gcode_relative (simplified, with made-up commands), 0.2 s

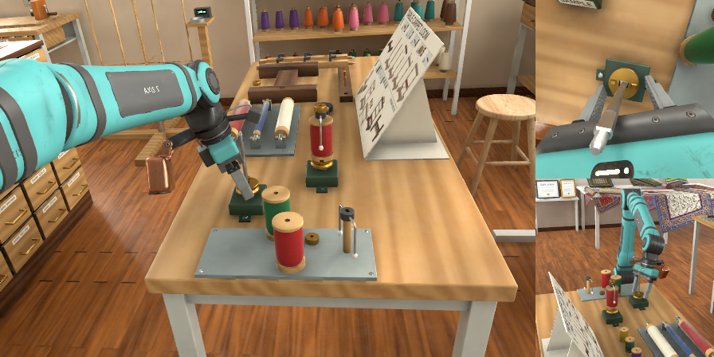R 854 38 54, 19 -25 -95, -80 -61 0, 66. Camera 163 -327 512, 79 35 -50, 36 -93 -8

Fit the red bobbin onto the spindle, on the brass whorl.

G91 G1 X-1.0 Y0.0 Z40.8
